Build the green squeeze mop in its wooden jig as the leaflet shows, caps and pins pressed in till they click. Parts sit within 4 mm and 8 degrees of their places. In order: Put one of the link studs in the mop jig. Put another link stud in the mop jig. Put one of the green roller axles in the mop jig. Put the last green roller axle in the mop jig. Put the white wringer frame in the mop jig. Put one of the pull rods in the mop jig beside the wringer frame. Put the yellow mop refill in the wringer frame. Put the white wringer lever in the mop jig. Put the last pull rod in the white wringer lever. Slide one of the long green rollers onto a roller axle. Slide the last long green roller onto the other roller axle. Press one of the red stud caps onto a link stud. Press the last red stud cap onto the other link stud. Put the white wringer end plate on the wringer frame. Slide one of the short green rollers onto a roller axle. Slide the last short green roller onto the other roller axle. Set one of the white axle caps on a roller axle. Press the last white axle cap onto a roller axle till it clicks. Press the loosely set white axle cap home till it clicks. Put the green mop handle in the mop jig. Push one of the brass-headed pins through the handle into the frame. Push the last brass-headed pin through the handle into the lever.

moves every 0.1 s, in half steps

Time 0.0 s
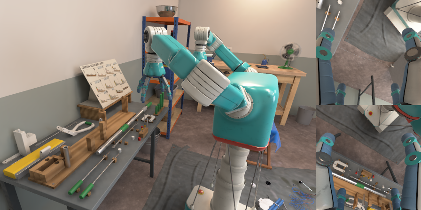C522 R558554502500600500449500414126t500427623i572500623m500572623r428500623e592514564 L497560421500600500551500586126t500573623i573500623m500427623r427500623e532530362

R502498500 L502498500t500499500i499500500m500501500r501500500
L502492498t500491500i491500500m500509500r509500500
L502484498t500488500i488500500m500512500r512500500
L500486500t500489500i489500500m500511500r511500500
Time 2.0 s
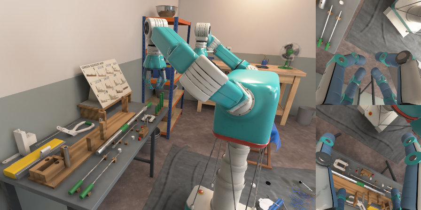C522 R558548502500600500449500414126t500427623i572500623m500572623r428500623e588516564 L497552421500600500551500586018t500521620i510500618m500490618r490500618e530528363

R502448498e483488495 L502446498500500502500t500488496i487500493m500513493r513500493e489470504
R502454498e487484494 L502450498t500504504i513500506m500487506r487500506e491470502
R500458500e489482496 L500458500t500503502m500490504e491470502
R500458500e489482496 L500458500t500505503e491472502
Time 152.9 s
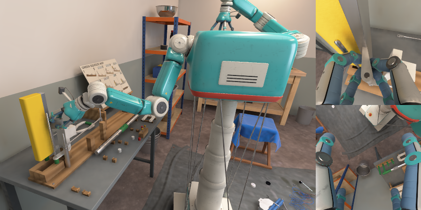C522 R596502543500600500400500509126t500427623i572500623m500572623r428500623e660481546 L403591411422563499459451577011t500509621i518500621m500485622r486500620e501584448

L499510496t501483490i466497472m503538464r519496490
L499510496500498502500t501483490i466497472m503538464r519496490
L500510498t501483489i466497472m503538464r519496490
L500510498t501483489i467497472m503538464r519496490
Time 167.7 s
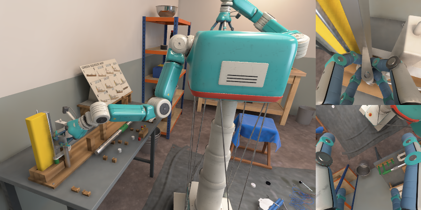C522 R596502543500600500400500509126t500427623i572500623m500572623r428500623e660481546 L404611411421561499460450577011t500510621i517500621m500485622r485500620e504587451

Lt502484490i466497471m504538462r517495491
Lt502484490i466497471m504538462r517495491
L500500498500500498500t501488493i474498481m502531475r512498494
Lt500497499i491499496m501510495r504499499
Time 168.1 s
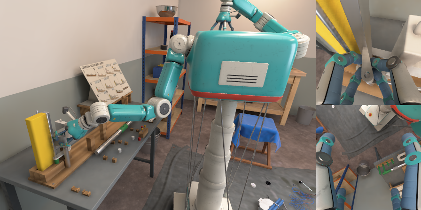C522 R596502543500600500400500509126t500427623i572500623m500572623r428500623e660481546 L404611411421562499460451577012t500510621i517500621m500485622r485500620e504586451

Lt500501500i501500500m500499500r499500500
Lt500502500i502500500m500498500r498500500
Lt500503500i502500500m500498500r497500500
Li501500499m500499499
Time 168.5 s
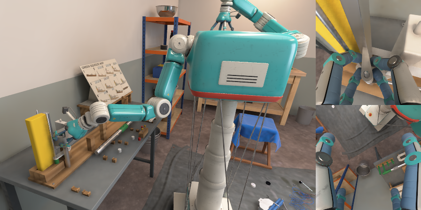C522 R596502543500600500400500509126t500427623i572500623m500572623r428500623e660481546 L404611411422562499460451577018t500512622i521500622m500481623r483500621e504586451

Lm500500499
hold
hold
hold
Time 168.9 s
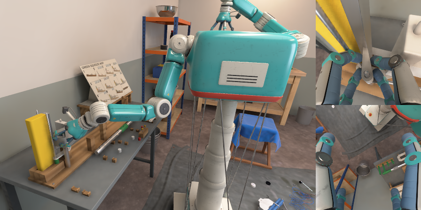C522 R596502543500600500400500509126t500427623i572500623m500572623r428500623e660481546 L404611411422562499460451577020t500514622i521500621m500481622r481500621e504586451

hold
hold
hold
Lm500501500
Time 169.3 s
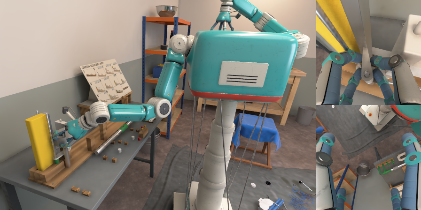C522 R596502543500600500400500509126t500427623i572500623m500572623r428500623e660481546 L404611411422562499460451577020t500514622i521500621m500481622r481500621e504586451

hold
hold
L498478498
L501456496
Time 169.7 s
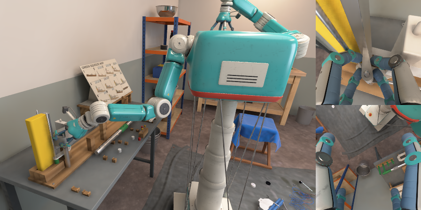C522 R596502543500600500400500509126t500427623i572500623m500572623r428500623e660481546 L404610411422562499460451577019t500514622i521500621m500481623r481500621e504586451

L513436496m500501499r500500499
L531430500500502500500i498500500
L546448513499506494500t500502500i496500500
L554476526501512484500t500505501i497500501m500499501r500500502
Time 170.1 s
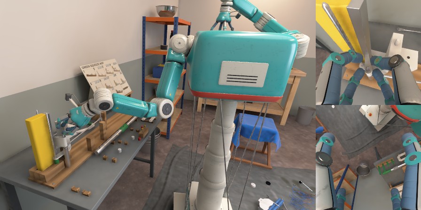C522 R597502543500600500400500509126t500427623i572500623m500572623r428500623e660481546 L410597412423564500460452578019t500514622i520500621m500482622r481500620e508586449

L535512541502520476500t500506501i500500501m500498501r499500502
L513538549503524474500i501500501r499500502
L502546545502522476500i502500501r499500501
L499540538502520478500t500502500r499500501
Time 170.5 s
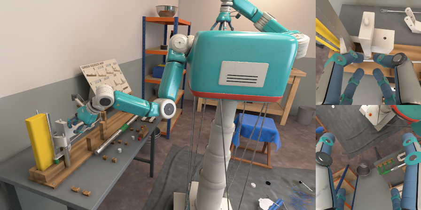C522 R596502543500600500400500509126t500427623i572500623m500572623r428500623e660481546 L416603422437576512464457583026t500520623i519500622m500480623r480500622e509586447

L499530530501516482500i501500501
L498522522502512488500
L498512512501506494500
L500504502
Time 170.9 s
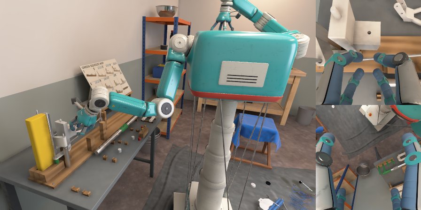C522 R596502543500600500400500509126t500427623i572500623m500572623r428500623e660481546 L416608428446582518468460586027t500521623i521500623m500480623r479500623e507585446

hold
hold
hold
L496502499
